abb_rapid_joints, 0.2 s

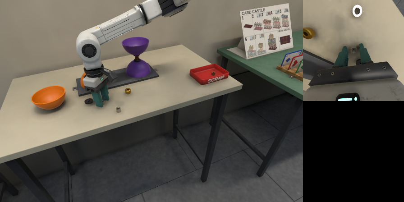R joints 4 67 -106 85 -112 74 -140, 654 326 15, 0 0 -100, -73 68 0, 36. Torso joints 548. Base. Camera 20 346 461, 74 -27 -61, -38 -93 -5
MoveAbsJ [4.1,67.1,-105.5,84.9,-112.2,73.6,-139.6], vmax, fine, tool0;
g_MoveTo 35.7;
Set_torso [547.8];
Set_base [0.0,0.0,0.0];

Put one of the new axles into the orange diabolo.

g_MoveTo 0.0;
